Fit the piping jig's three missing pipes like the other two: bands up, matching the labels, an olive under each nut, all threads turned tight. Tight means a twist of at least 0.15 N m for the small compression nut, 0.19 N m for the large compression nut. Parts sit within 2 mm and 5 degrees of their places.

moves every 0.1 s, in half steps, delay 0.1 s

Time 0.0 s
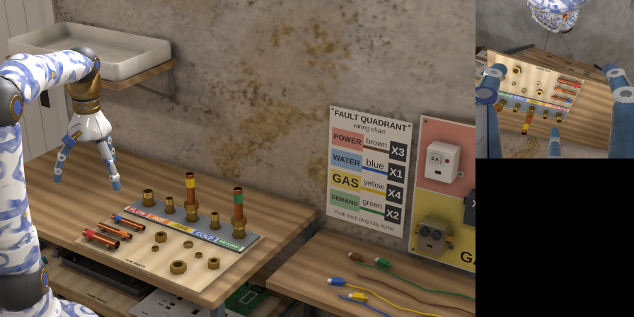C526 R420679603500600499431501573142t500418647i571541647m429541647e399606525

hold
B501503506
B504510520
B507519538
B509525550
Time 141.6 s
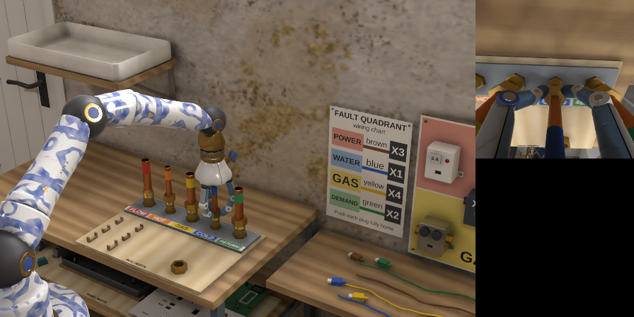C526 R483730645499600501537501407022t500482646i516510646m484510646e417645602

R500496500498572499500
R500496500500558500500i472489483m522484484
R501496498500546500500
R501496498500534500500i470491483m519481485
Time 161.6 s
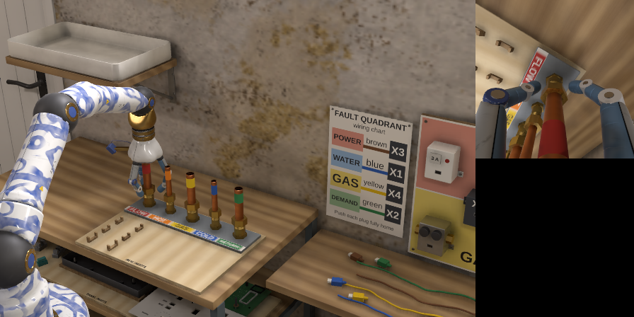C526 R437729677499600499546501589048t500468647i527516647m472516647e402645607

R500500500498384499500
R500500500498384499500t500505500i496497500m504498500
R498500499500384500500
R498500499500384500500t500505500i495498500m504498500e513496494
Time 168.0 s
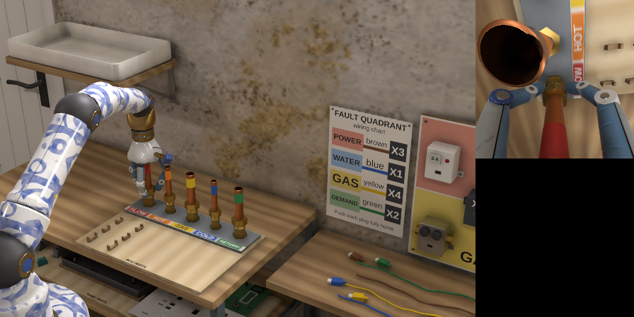C526 R437730677500600499409500458038t500474647i523513647m476514647e414644602

R498500499500448500500i495497499m505497499
R500498500500474500500i499499499m506497499
R500498500502498501500t500506498i493495497m507496497
R502500501500522500500t500515494i483489491m517491491
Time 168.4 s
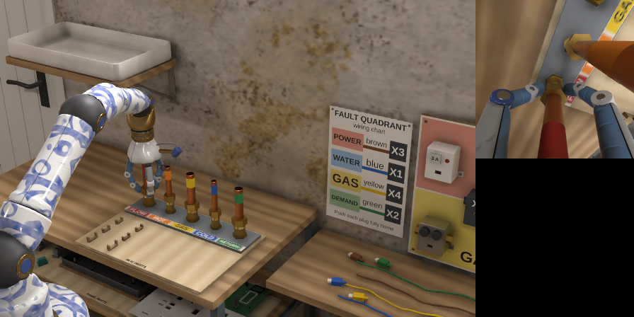C526 R437729677500600500435500424033t500474647i520512647m479511647e417644601

R502500501500546500500t500520491i475485485m524487485
R500498500500578500500t500516493i478488488m521487488
R500498500500604500500t500516493i476487487m521486488e473494509
R500498500500614500500t500518492i474486485m523485486
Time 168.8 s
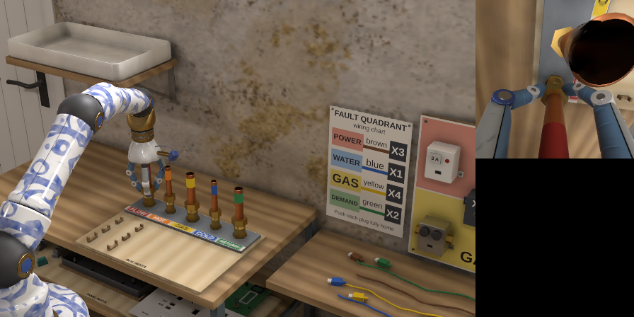C526 R437730677500600500413500451029t500477646i519511647m481511646e415644602

R500498500500616500500t500520490i472485482m526484483
R502498501500618500500
R502498501500618500500
R502498501500618500500
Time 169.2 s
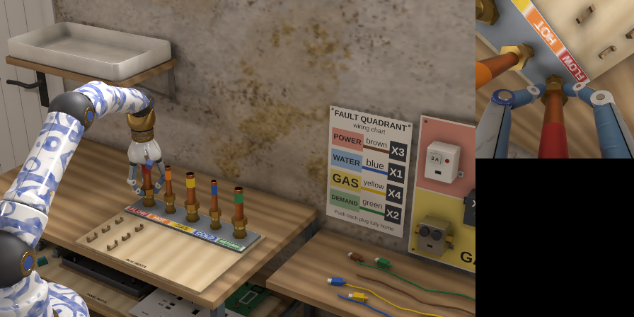C526 R437730677500600499407500536028t500477646i519511647m481511646e410643604

R502498501500618500500
R502498501500618500500
R503498499500618500500
R501498498500618500500
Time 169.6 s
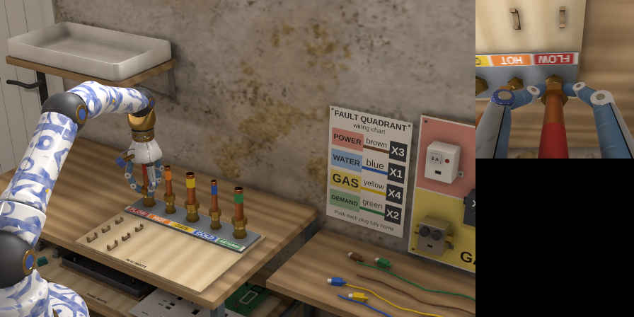C526 R437730677500600499469501595028t500477646i519511647m481511646e406644606

R501498498500618500500e475508510
R501498498500618500500
R501496498500618500500
R501496498500616500500
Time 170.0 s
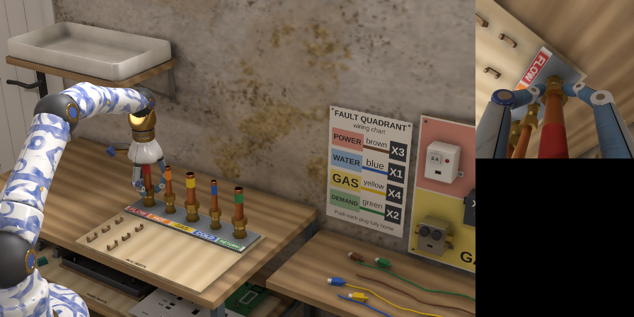C526 R437730677499600499555502583028t500477646i519511647m481511646e401646608

R501498498500616500500
R501498498500618500500
R501496498500618500500
R498496499500618500500
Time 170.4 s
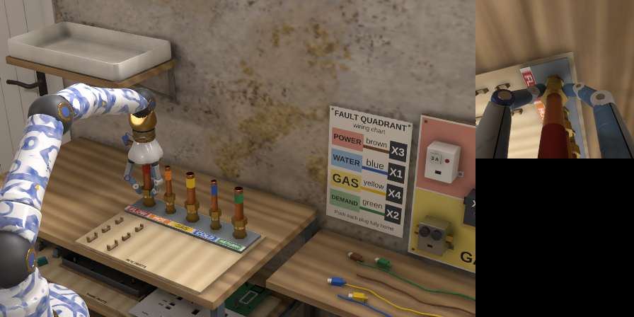C526 R437730677498600499600502510028t500477646i519511647m481511646e397647609

R498496499500616500500
R498496499500614500500e475510510
R498496499500608500500i472486482
R498496499500590500500
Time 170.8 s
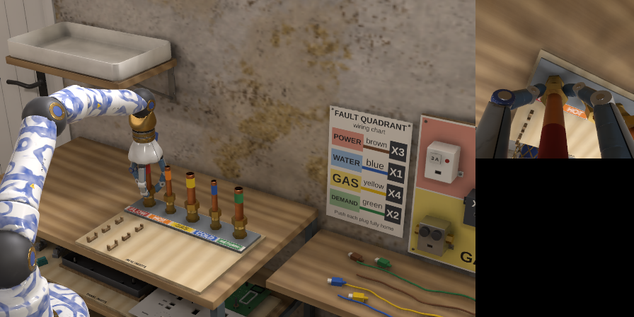C526 R437730677499600500571501429028t500477646i519511647m481511646e392649611

R500496500500572500500
R500496500500558500500i470488482m524482484
R500496500500548500500
R503496499500536500500i467491482m521480485
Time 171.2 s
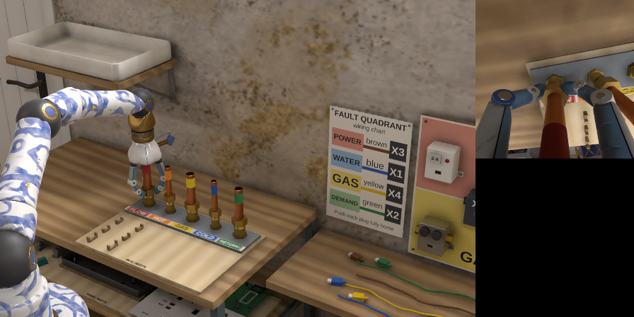C526 R437730677499600500521500402029t500477646i521509647m484514646e390650612

R503496499500524500500
Ri466493482m519477485
hold
Ri465495481m518475484
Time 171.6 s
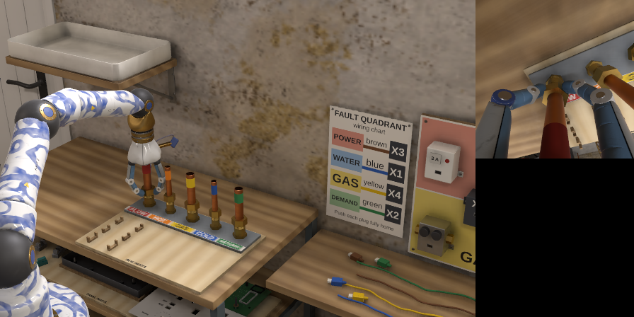C526 R437730677499600500504500400029t500477646i522508647m485515646e389651612

hold
Rt500514494i473496488m514481490
R501496498500498500500t500504499i492499498m504494498
R501496498500496500500t500499500i501500500m499500500
R501496498500498500500t500499500i501501500m499501500
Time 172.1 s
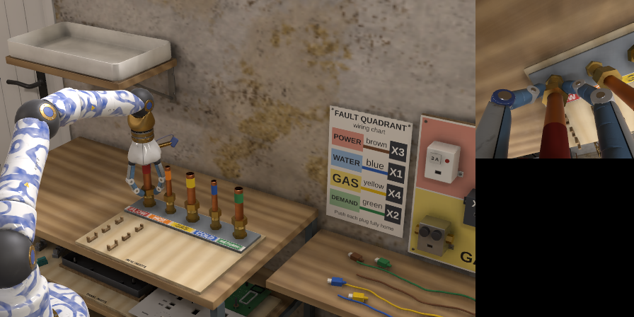C526 R437730677499600500506500400031t500476646i523508647m484516647e389651612

Rt500499499i501501499m499501499
Rt500498499i502501499m499501499
R501494498t500494500i505504500m493502500
R500476500t500493500i504505500m492500500
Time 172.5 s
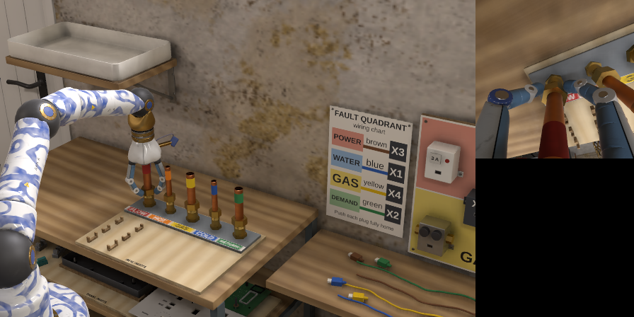C526 R437729677499600500506500400036t500473646i525509646m483517646e389651612

R500452500t500496500i502505500m493499500
R500420500t500500501m496498500
R498396499t500501500i499502500
R496386495m498499500
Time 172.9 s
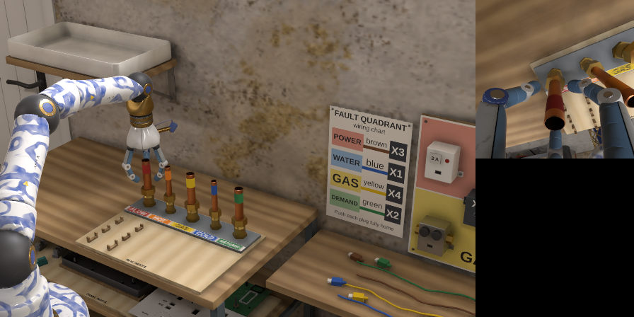C526 R437716677499600501506501400046t500469647i527514647m475516646e390647610

R493386489t500497500i503503500m496501500
R483398471t500491500i508505500m491504500e490464475
R474412458t500488500i510506500m490506500
R472436461t500491500m492505500
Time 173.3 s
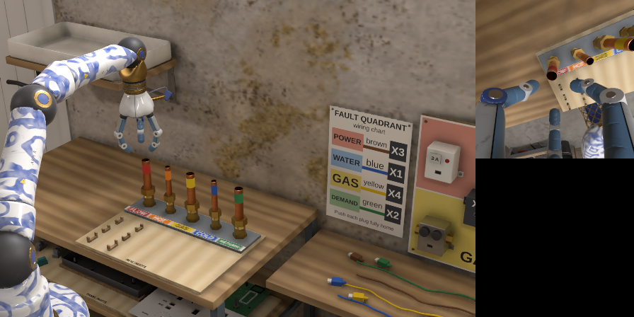C526 R434693672500600501506501400056t500464647i531518647m469518646e390640605

R480460471
R491482485
hold
hold
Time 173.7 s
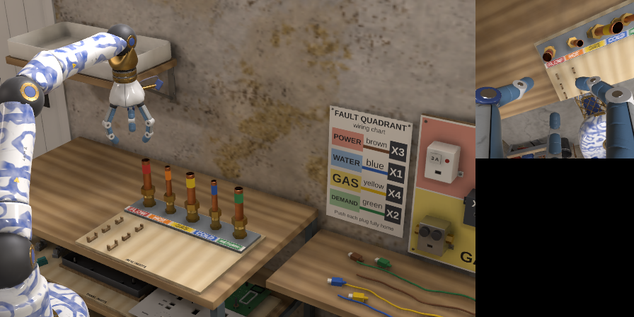C526 R431685667499600501506501400070t500457646i537521647m463521646e386633599

hold
hold
hold
hold
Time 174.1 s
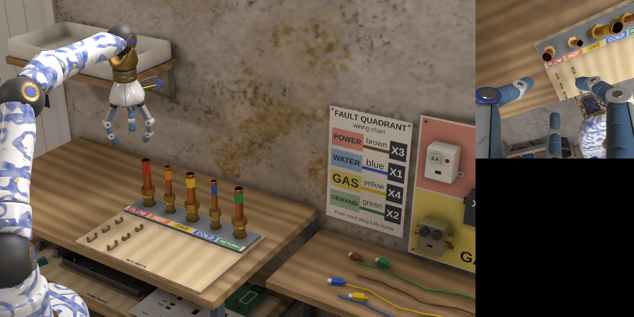C526 R431685667499600500506500400070t500457646i537521647m463521646e386633600

hold
hold
hold
hold
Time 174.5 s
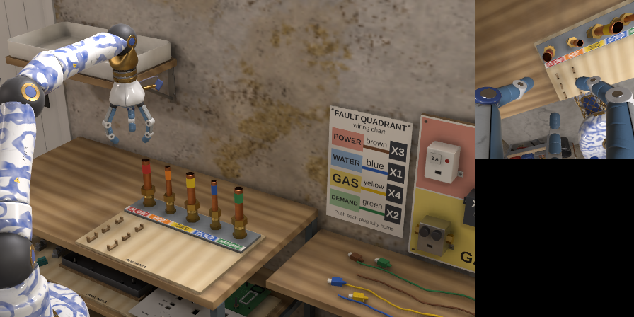C526 R431685667499600500506500400070t500457646i537521647m463521646e386633600

done
